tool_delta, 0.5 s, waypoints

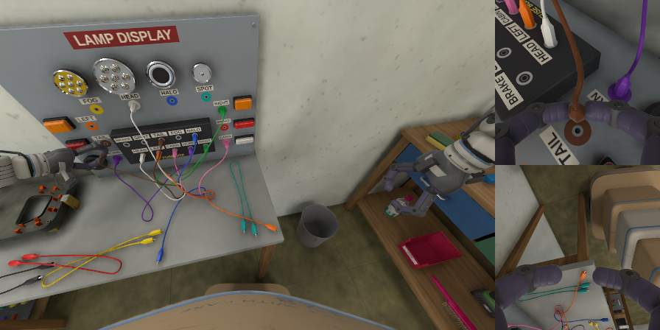R 342 401 229, -29 96 4, -13 0 -99, 26, tips 0 -22 130, 0 21 130. L -469 461 424, 49 52 71, -62 77 -14, 8, tips 0 12 130, 0 -12 130. Base. Head 0 50. Camera 1471, 0 77 64, 100 0 0

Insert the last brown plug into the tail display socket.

R500500500500500500501t500500500i500500500 L483498505500479502492t500482487i500528479 B500500500
